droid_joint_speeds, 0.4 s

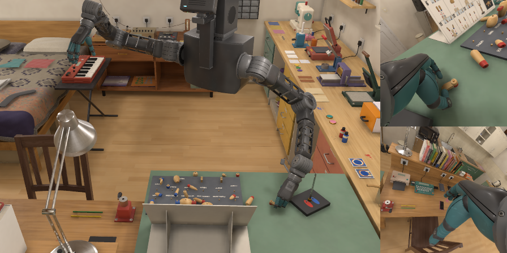R joints 107 79 -67 103 -93 95 -157, 478 -434 609, 0 0 -100, 100 0 0, 96, tips 15 -12 123, 21 106 124, 4 106 125, -13 107 122. L joints -44 36 25 99 78 -37 -26, 299 500 13, 3 -25 -97, -100 -7 -1, 18, tips 16 -24 106, 17 -69 107, 6 -43 74, -10 -40 66. Torso joints 759. Base. Camera 1553 795 1186, -73 -45 -52, -52 85 0

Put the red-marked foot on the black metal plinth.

[0.00, 0.00, 0.00, 0.00, 0.00, 0.00, 0.00, 0.00, 0.000, 0.000, 0.000, 0.000, 0.000, 0.000, 0.000, 0.000, 0.000, 0.000, 0.000, 0.000, 0.04, -0.02, -0.06, -0.02, -0.04, 0.03, 0.00, 0.82, 0.000, 0.000, 0.000, 0.000, 0.000, 0.000, 0.000, 0.000, 0.000, 0.000, 0.000, 0.000, 0.000, 0.000, 0.000, 0.000]
